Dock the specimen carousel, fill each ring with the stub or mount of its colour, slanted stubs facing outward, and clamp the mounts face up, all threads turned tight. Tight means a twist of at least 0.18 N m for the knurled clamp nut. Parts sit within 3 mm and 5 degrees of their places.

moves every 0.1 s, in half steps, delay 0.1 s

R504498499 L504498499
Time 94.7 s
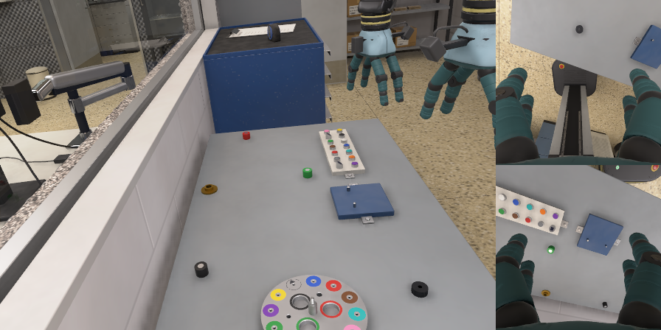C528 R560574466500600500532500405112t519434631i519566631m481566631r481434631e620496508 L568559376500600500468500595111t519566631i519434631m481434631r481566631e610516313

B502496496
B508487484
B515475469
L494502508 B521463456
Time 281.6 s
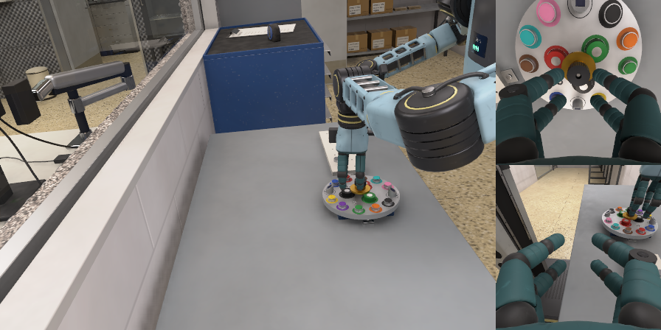C528 R585606502506527404400500494030t519477631i519523631m481523631r481477631e653562552 L544617444500600500473500404031t519523631i519476631m481477631r481523631e554556368

hold
L502500499500504500500t500491501i500505500m500505500r500495500
L502500499500510500500
L503500501500516500500t500496500i500505500
L503498503500526500500i500505500m500505500r500495500
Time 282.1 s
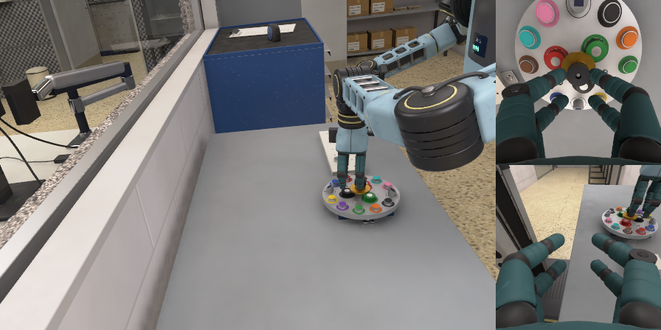C528 R585606502506528404400500494030t519477631i519523631m481523631r481477631e653562552 L544617444500600500469500405022t519518632i519480631m481481631r481520631e554556368

L505500507500544500500t500498499i500501500m500502500r500498500
L507500508500566500500t500489497i500511496m500510496r500490496
L510500511500594500500t500482493i500521491m500519491r500481491
L515498512500616500500t500478491i500528486m500526487r500474487
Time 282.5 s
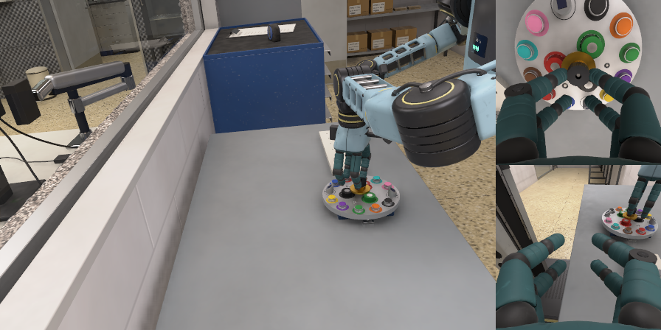C528 R585606502506528404400500494030t519477631i519523631m481523631r481477631e653562552 L544617445500600500443500418019t519517631i519482631m481487630r481514630e554555370

L519498510500630500500i500528486m500519490r500481490
L522498509500636500500r500486493
L525498504500638500500t500481492m500513494r500487494
L525498499500636500500i500527487m500512494r500488494
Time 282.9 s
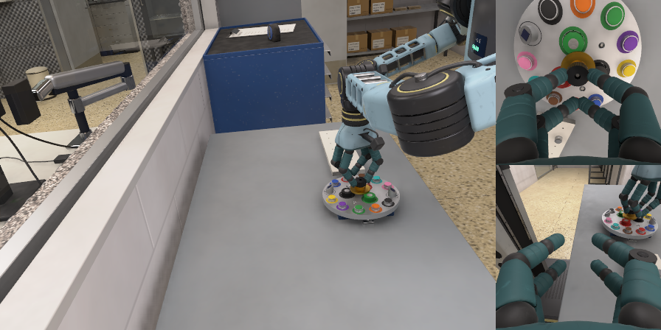C528 R585606502506528404400500494030t519477631i519523631m481523631r481477631e653562552 L547617447500600500402500480018t519516631i519482631m481495626r481506626e553552372

L523498494500636500500t500482492i500526488m500511494r500489494
L522498490500636500500t500483493i500525489m500510495r500490495
L520498484500638500500i500524489
L517498481500638500500t500484494i500523490m500509496r500491496
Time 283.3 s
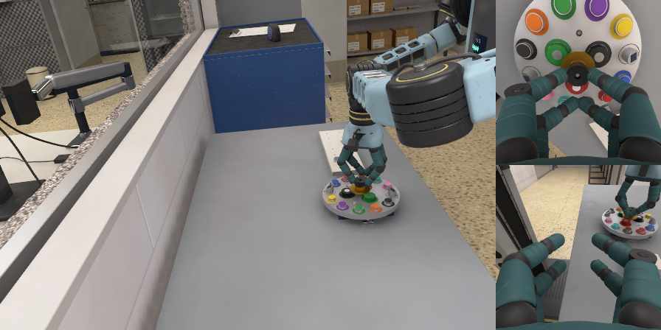C528 R585606502506527404400500494030t519477631i519523631m481523631r481477631e653562552 L551617447500600500419500558018t519516631i519482631m481495627r481506627e552549372

L513498478500638500500e497474486
L509498478500638500500i500522490m500508496r500492496e497474486
L504498475500636500500t500485494e498474484
L500498477500636500500i500521491m500507496r500493496
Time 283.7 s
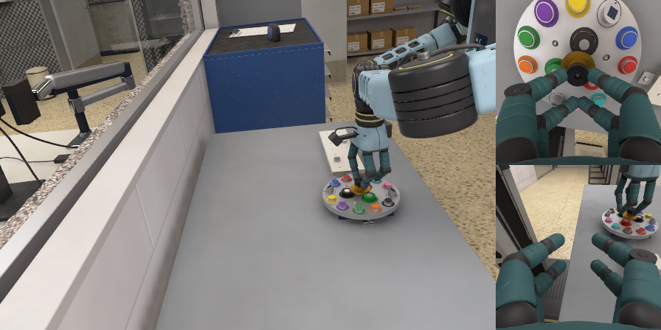C528 R585606502506527404400500494030t519477631i519523631m481523631r481477631e653562552 L553617444500600500488500599018t519516631i519482631m481494627r481506627e551545369

L494498477500636500500t500486495
L490498478500638500500m500506497r500494497
L487498481500638500500i500520492
L484498485500638500500
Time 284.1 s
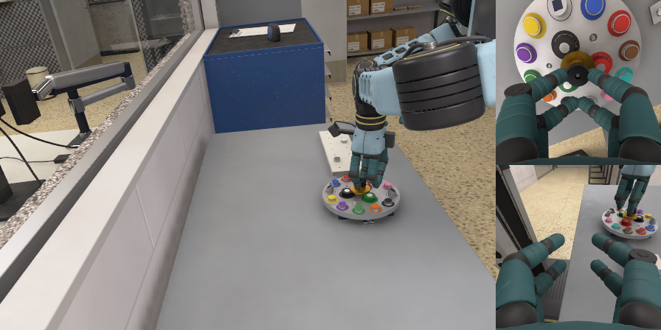C528 R585606502506528404400500494030t519477631i519523631m481523631r481477631e653562552 L552617440500600500564500577018t519517631i519482631m481494627r481506627e551542366

L481498490500638500500
L478498493500638500500
L478498497501638502500
L480498503501636502500
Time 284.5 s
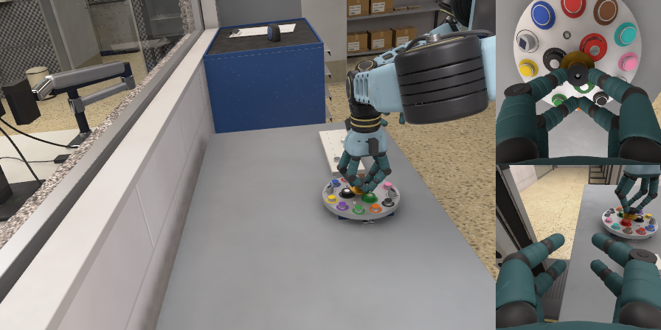C528 R585606502506528404400500494030t519477631i519523631m481523631r481477631e653562552 L549617438501600500600499505018t519516631i519482631m481494627r481506627e551539365

L479498507501636502500i501519492r500495497
L481498511500638500500i501519492m500505497
L485498516500638500500i501519492
L489498517500630500500
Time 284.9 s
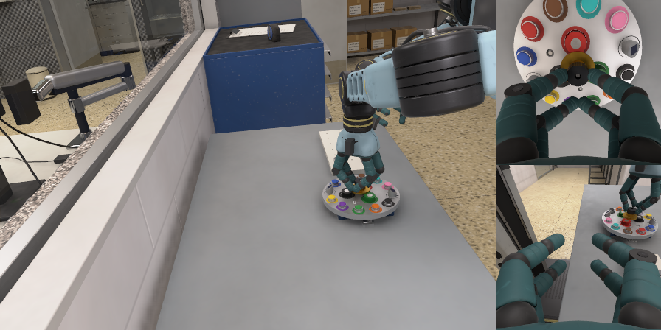C528 R585606502506528404400500494030t519477631i519523631m481523631r481477631e653562552 L545618439500600500572500431018t519517631i519482631m481494627r481506627e551538367

L494498513502592499500i501520491m500507497r500493497
Lt499485495i501521491r500492497
Lt499484494i501522490m500508496
L503498501501504502500i501522490r500492496
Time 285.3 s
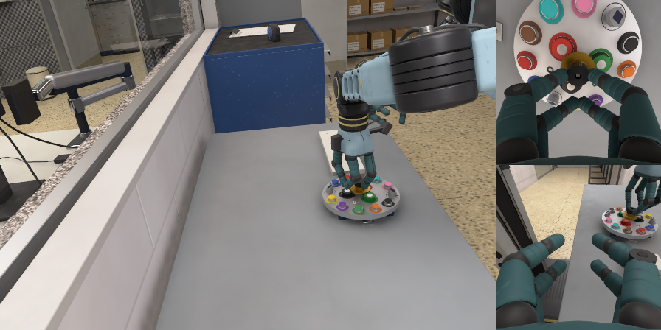C528 R585606502506528404400500494030t519477631i519523631m481523631r481477631e653562552 L544618441501600500530500405018t519517631i519482631m481494627r481506627e551538369

Lt500485494i501521491m500507496r500493496
Lt500486495i501519492m500506497r500495497
Lt500487495i501518492m500505498r500495498
L502498499500492500500t500493498i500510497m500503499r500498499
L501498497500482500500t500499500i500501500m500501500r500499500
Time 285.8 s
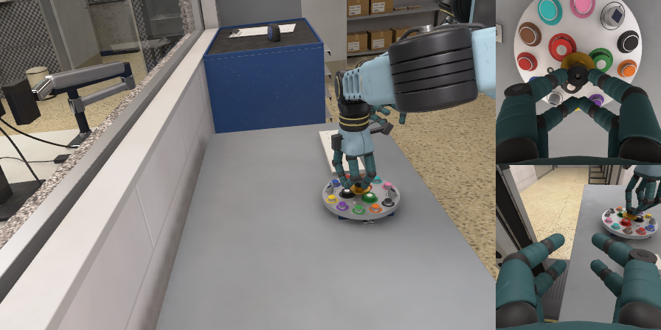C528 R585606502506528404400500494030t519477631i519523631m481523631r481477631e653562552 L544618441500600500529500404018t518517631i519482631m481494627r481506627e551537369

L504498494500458500500t500502500i500498500m500498500r500502500
L507498489500426500500t500504500i500496500m500496500r500504500e501498491
L512500485502396499500t500506499i500493499m500490501r500510501e502500489
L515500484500374500500i500494500m500488503r500512503
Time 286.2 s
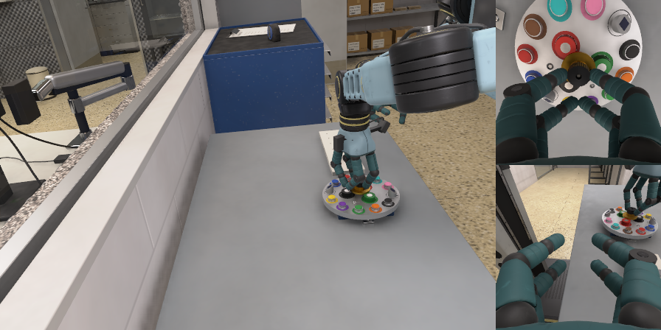C528 R585606502506528404400500494030t519477631i519523631m481523631r481477631e653562552 L544617441500600500549500413023t518520632i519480631m481492627r481508627e551537369

L520500484500362500500i500498500m500489503r500511503
L521500488500356500500t501500500m500492502r500508502
L525500493500352500500m500495501r500505501
L525498499500352500500m500496501r500503501
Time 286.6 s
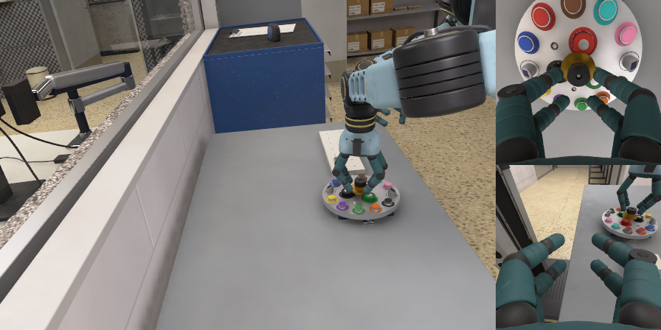C528 R585606502506527404400500494030t519477631i519523631m481523631r481477631e653562552 L547617438500600500596500473032t518524631i519476631m481481630r481520630e551538366

L525498504500352500500r500502501
L522500509500352500500
L520500514500354500500e498512513
L517500517500354500500
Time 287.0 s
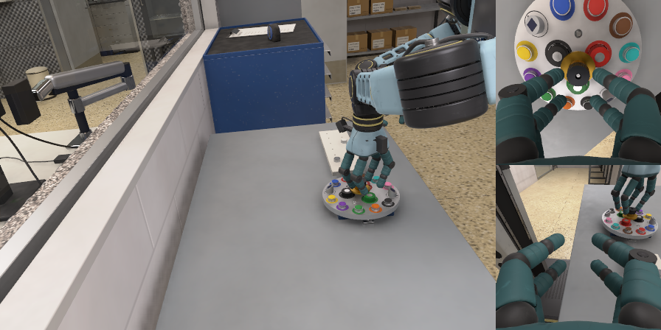C528 R585606502506528404400500494030t519477631i519523631m481523631r481477631e652562552 L551617439500600500582500557031t519523631i519476631m481477631r481523631e552541365

L513498519500354500500
L507498521500352500500
L502498523500352500500
L495500523500352500500
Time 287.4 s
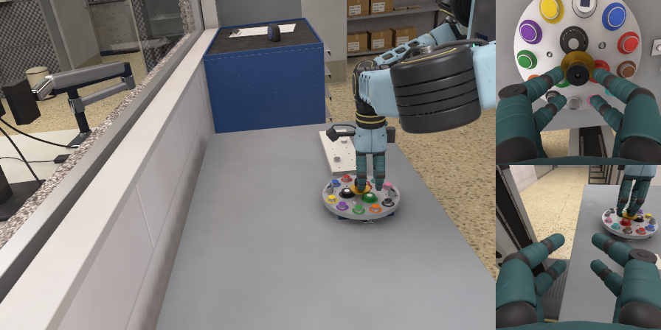C528 R585606502506528404400500494030t519477631i519523631m481523631r481477631e653562552 L553617442500600500509500600031t519523631i519476631m481477631r481523631e551544368

L490500520500354500500
L487500517500354500500
L483498512500354500500
L482500509498352501500
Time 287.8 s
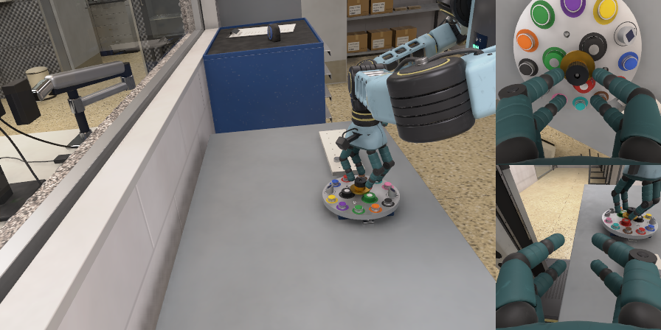C528 R585606502506528404400500494030t519477631i519523631m481523631r481477631e653562552 L551617446501600500429500570031t519523631i519476631m481477631r481523631e552548371

L480500503498352501500
L478500499501352502500
L479498495501354502500
L479500488500354500500e504512492
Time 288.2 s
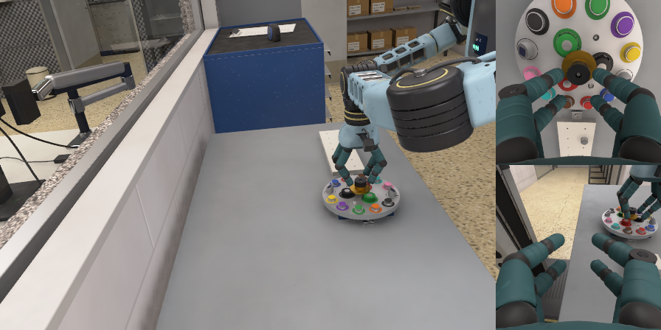C528 R585606502506528404400500494030t519477631i519523631m481523631r481477631e653562552 L548617448500600500401500490031t519523631i519476631m481477631r481523631e552551372

L482500485500354500500
L486500479500354500500
L491498482500380500500
L496500489500426500500
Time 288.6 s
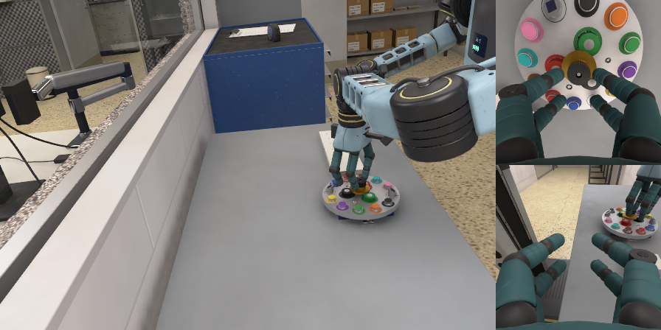C528 R585606502506528404400500494030t519477631i519523631m481523631r481477631e653562552 L544617446500600500444500417031t519523631i519476631m481477631r481523631e553554370

hold
L501500497500490500500
hold
hold
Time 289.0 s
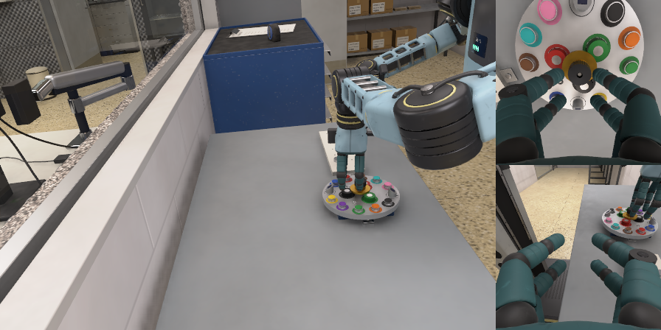C528 R585606502506527404400500494030t519477631i519523631m481523631r481477631e653562552 L544618444500600500473500404031t519523631i519476631m481477631r481523631e554555369

L503498497
L504498494
hold
L503498497
